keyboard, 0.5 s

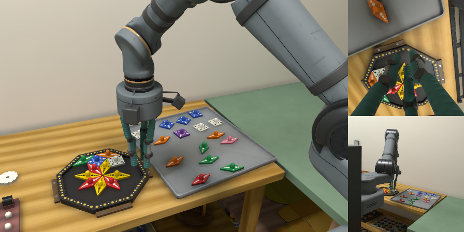R -68 469 605, 0 100 1, 76 1 -66, 22. Base. Camera 535, 1 49 87, 100 -3 0

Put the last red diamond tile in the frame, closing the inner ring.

> d115 f4 s1 q19
